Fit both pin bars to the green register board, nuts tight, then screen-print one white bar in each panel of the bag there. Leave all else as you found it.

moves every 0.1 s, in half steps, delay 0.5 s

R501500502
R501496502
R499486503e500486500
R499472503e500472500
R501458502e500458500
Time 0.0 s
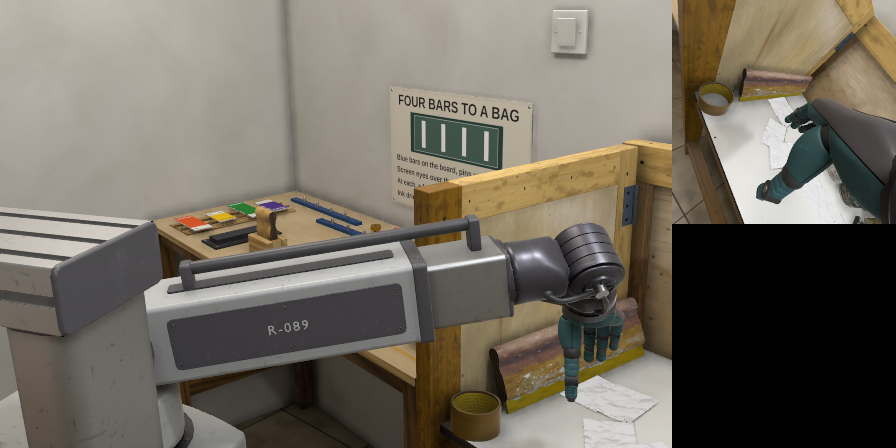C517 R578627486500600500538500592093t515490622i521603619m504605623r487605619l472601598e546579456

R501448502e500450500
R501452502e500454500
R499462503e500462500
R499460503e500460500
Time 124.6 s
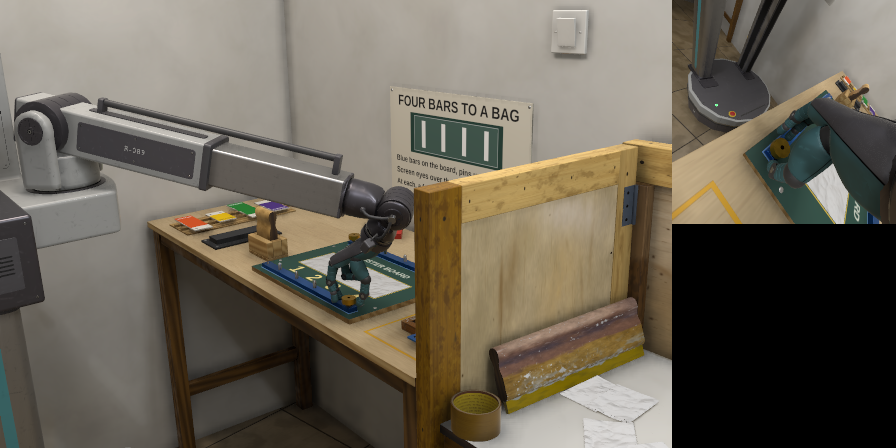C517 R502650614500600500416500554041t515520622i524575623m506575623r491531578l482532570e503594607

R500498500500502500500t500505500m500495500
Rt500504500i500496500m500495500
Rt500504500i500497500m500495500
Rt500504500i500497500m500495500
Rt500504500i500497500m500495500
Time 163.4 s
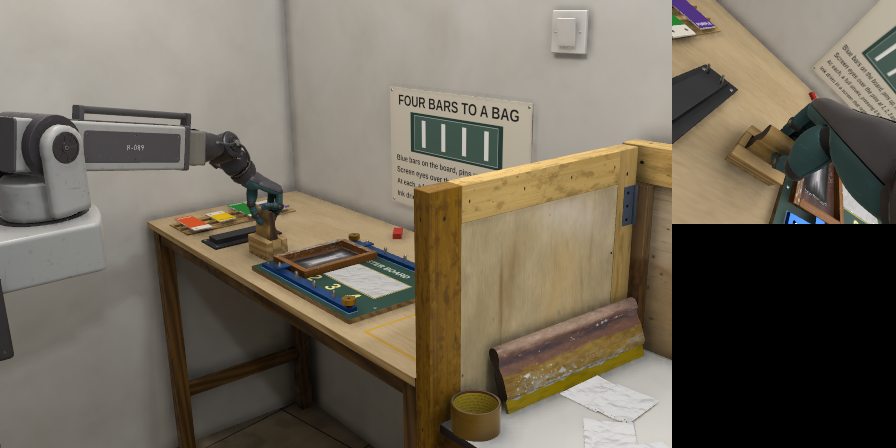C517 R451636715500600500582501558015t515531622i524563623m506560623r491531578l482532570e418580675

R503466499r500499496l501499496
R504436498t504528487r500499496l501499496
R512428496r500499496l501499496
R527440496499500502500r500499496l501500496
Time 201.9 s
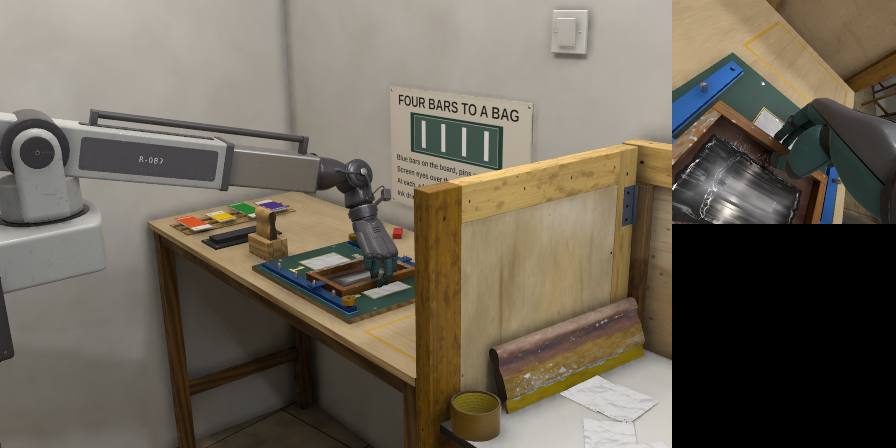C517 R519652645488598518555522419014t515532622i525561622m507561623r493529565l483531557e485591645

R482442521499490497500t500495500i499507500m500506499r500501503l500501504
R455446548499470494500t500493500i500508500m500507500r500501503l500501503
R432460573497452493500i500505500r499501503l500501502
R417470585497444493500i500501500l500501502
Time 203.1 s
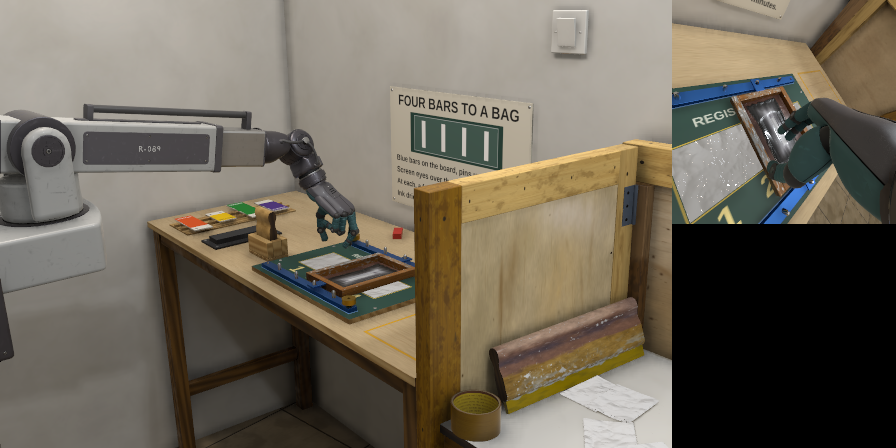C517 R491634673489599507594512467042t515519622i524576623m506576623r491531578l482532569e451577659

R416474591500442493500
R414478590502442494500
R420486584503444495500
R442512561502460497500
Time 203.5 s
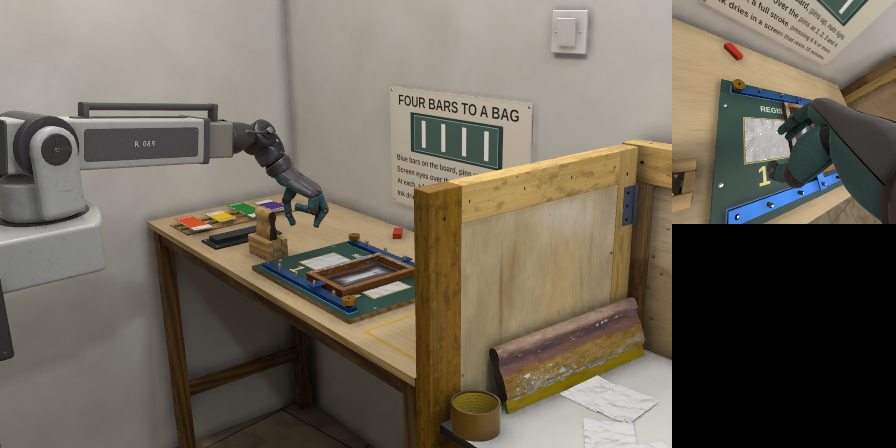C517 R474629689493600502600507504042t515519622i524576623m506576623r491531578l482532570e437574664

R471538531503478499500
R490556512502490501500
R501560503
R503538499
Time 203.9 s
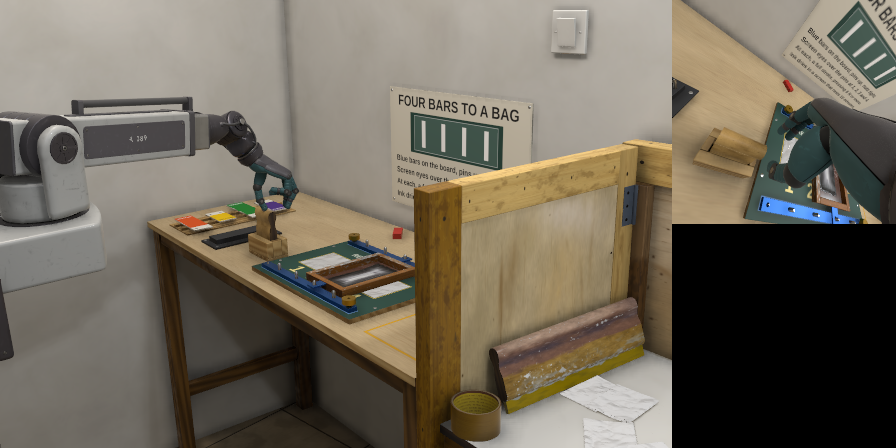C517 R456624708499600498589502545042t515519622i524576623m506576623r491531578l482532570e422571671

R503512499502500501500
hold
hold
hold
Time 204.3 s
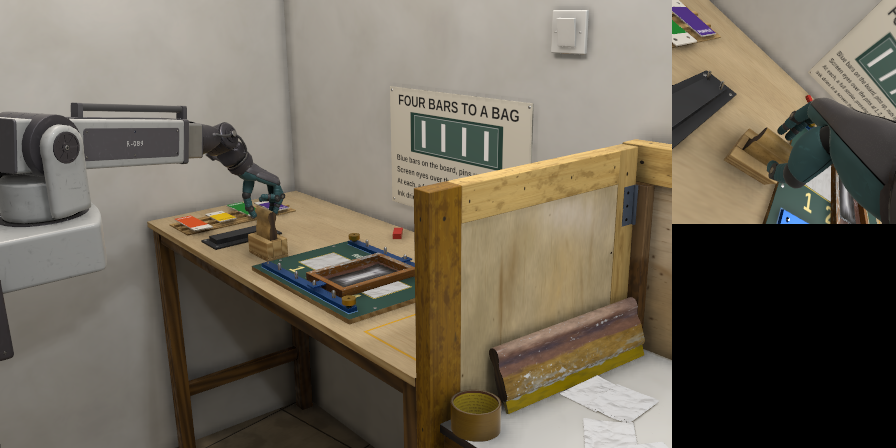C517 R449633715500600499582500558042t515519622i524576623m506576623r491531578l482532570e417579675

Rt500501500
R506502499t500504500i500496500m500496500
R508504498t500505500i500495500m500495500
Rt500505500i500495500m500495500
Rt500504500i500495500m500495500
Rt500504500i500495500m500495500
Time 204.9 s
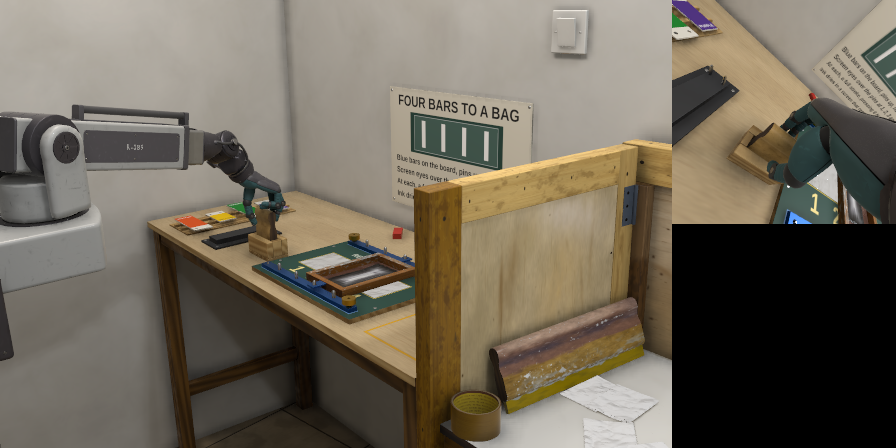C517 R449635715500600500582500558042t515519622i524576623m506576623r491531578l482532570e417580675

Rt500504500i500495500m500495500
Rt500505500i500495500m500495500
Rt500505500i500495500m500495500
Rt500505500i500494499m500495500
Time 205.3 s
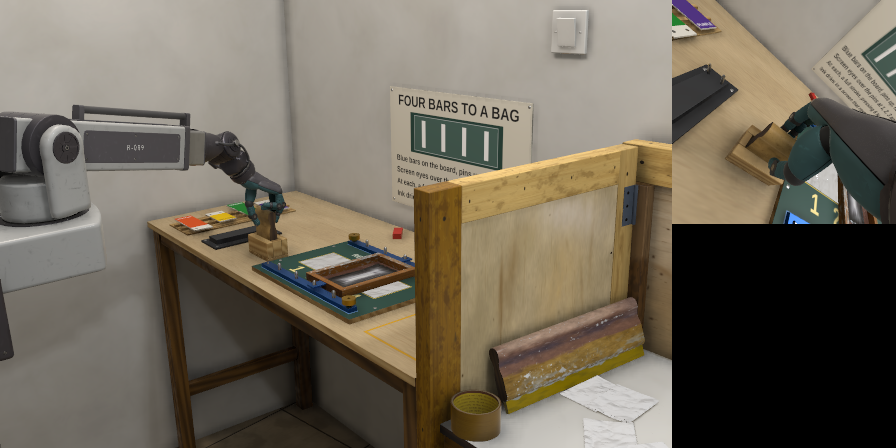C517 R450636715500600500582500558032t515524622i524571623m506571623r491531578l482532570e418580675

Rt500505500i500494499m500495500
Rt500505500m500495500
Rt500500499i500502501m500495500
Rt501506498i499500500m500498499
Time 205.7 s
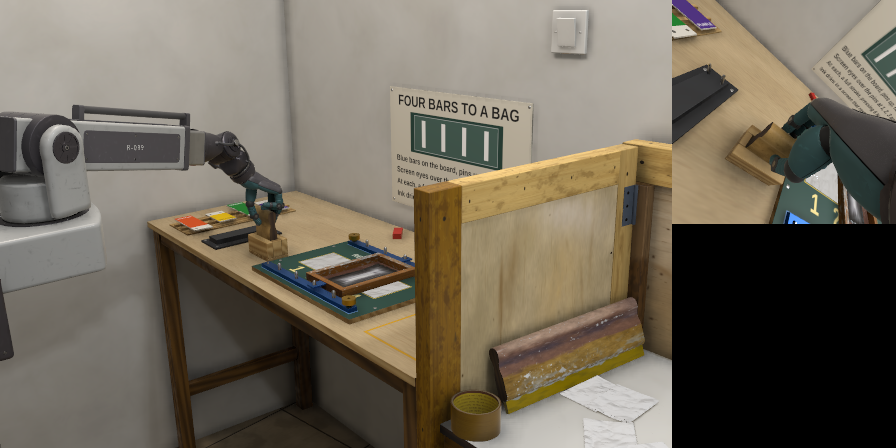C517 R450636715500600500582500558020t515529622i524564623m506564623r491531578l482532570e418580675

Rt502517493i499494498m499493496r501499496l501500498
Rt503527489i498488497m499489494l502499496
Rt503528487i498486496m499486493r500499496
Rr500499496l502499496
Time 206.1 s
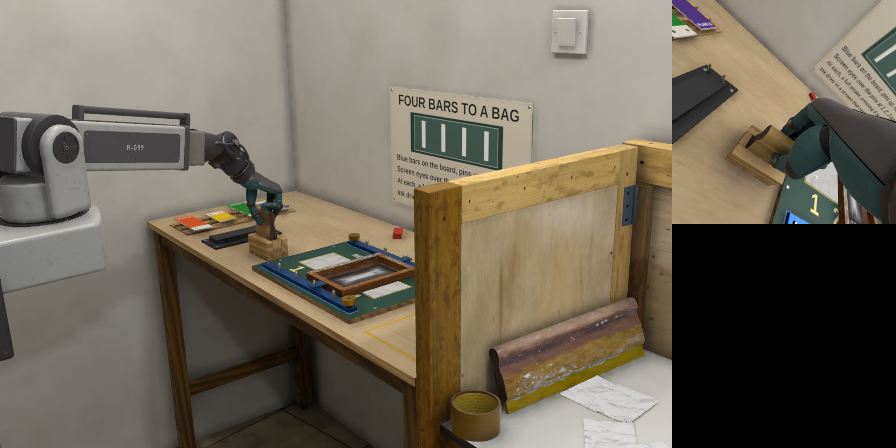C517 R450636715500600500582500558013t515532623i524560622m506560623r491531578l482532570e418580675

Rr500499496l501499496
R503494499i498489497r500499496l501499496
R503464499r500499496l501499496
R504432498r500499496l501500497
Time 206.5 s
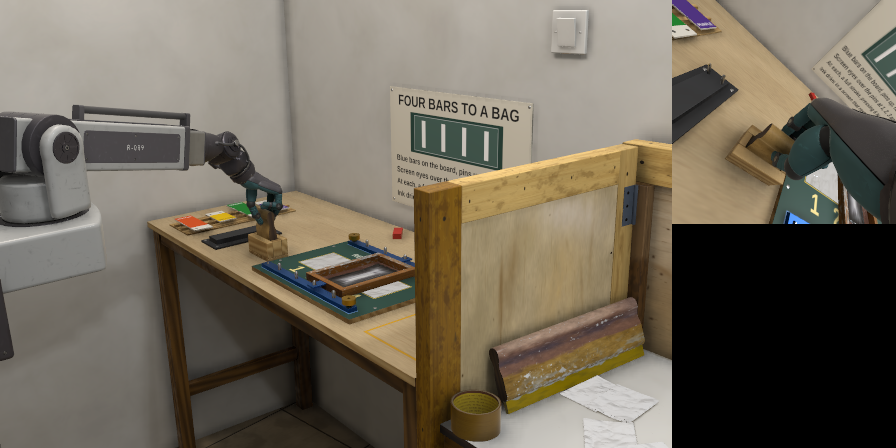C517 R450636715500600500582500558010t515534622i523559622m506559622r492530575l483531567e418580675

R514426492
R531442482499500502500r500499496l500501498
R559470467497500505500
R587494453496500507500r500500496l500501498
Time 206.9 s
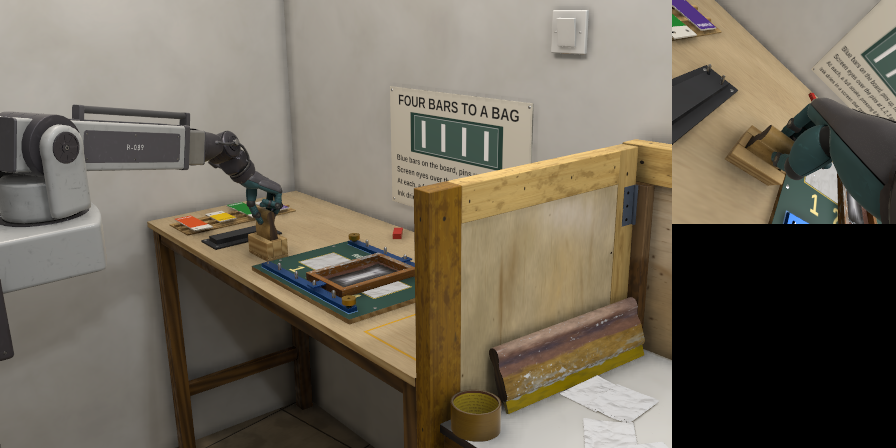C517 R450635715500600500582500558010t515534622i523558622m506558622r492529572l484530562e418580675

R599506449496500507500
R600508447496500507500
R598508446496500507500r500500497
R599508445494502506500
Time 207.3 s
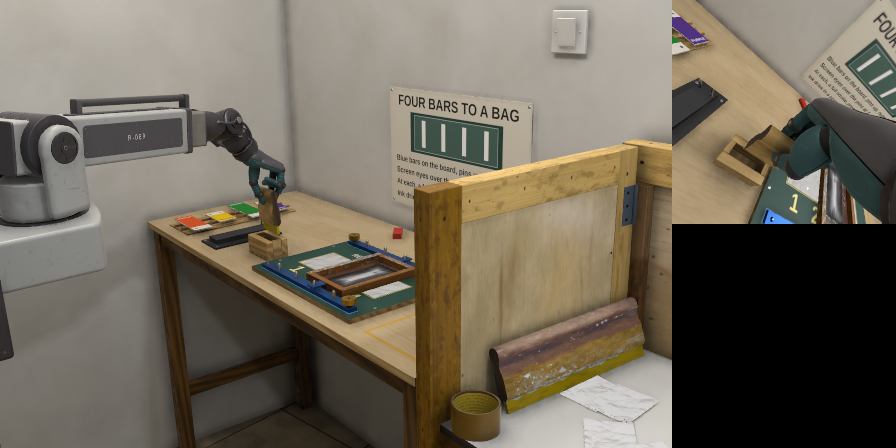C517 R457621711499600499582502558010t515534622i523558622m506558622r492528568l484530558e424568672

R598508446494502506500
R600508448494500506500
R598508446496500507500
R597508448497500505500
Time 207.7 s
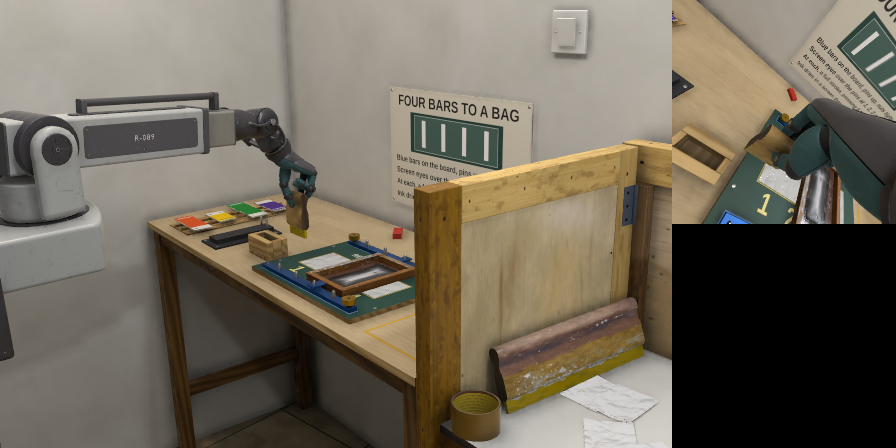C517 R477622700493600496581508558010t515534622i523558622m506558622r492528566l483531557e444568665

R598508446495500504500
R597508448494500506500
R597506448494502506500
R592510449494502506500
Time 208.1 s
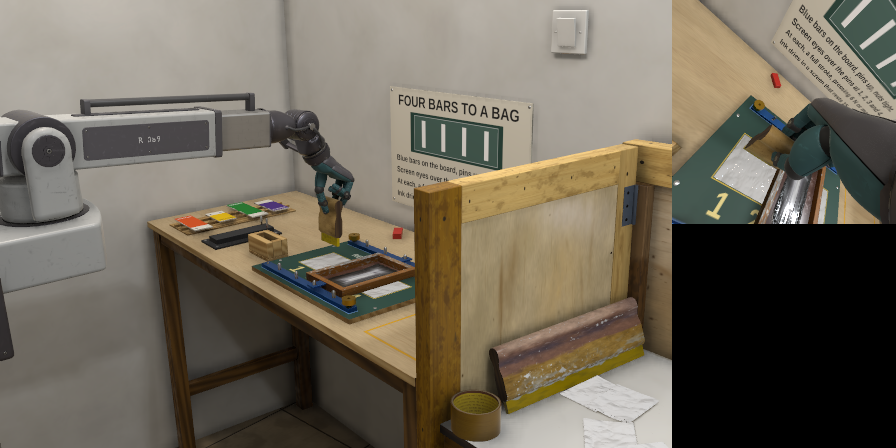C517 R495624690489599492581514557010t515534622i523558622m506558622r492528565l483531557e459568660

R564528463
R537544479499500502500
R513542491
R499532494
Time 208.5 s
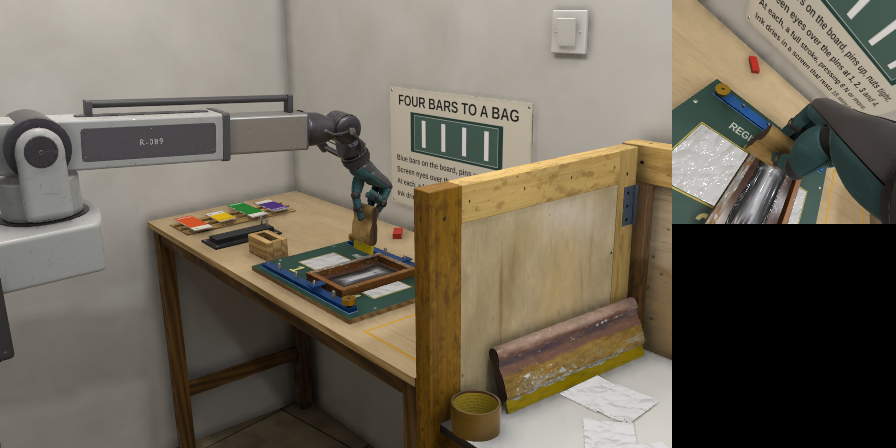C517 R519626677484598489580520556010t515534622i523558622m506558622r492528565l483531557e486569652

R483516489
R471508482
R466508476
R467508477
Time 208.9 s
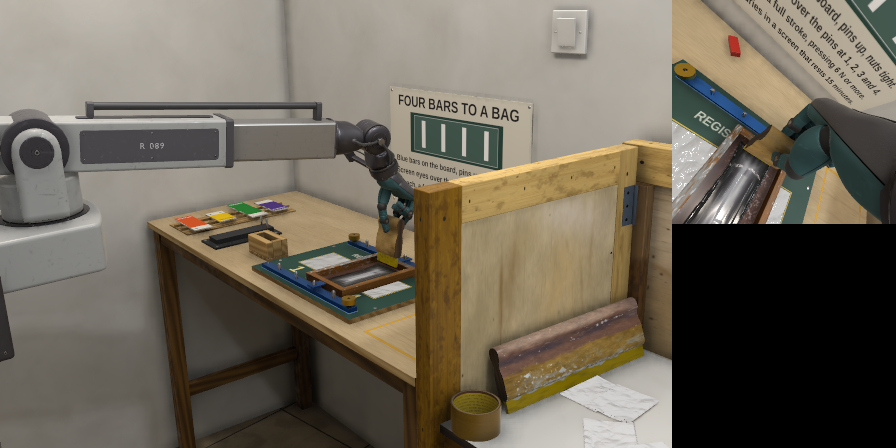C517 R528632672481597487580523556010t515534622i523558622m506558622r492528565l483531557e495573649

R478508486
R490508494
hold
hold
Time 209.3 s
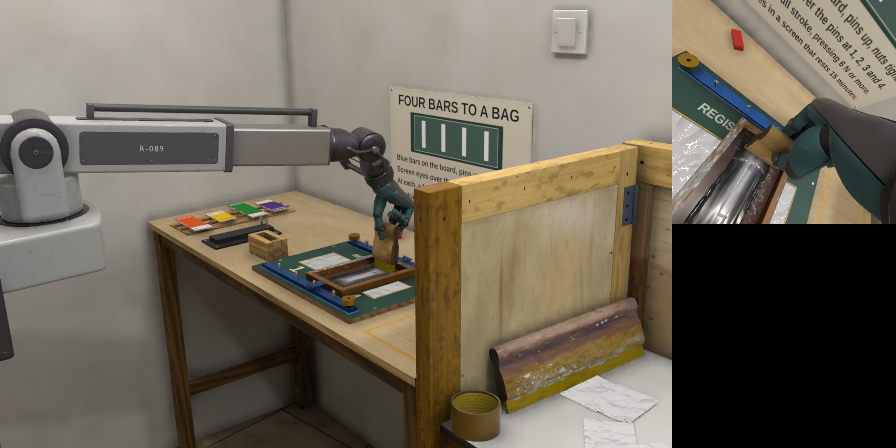C517 R524635669482598488580522556010t515533622i523558622m506558622r492528565l483531557e492577646

R492508495
R484508488
R472508480
R464506475
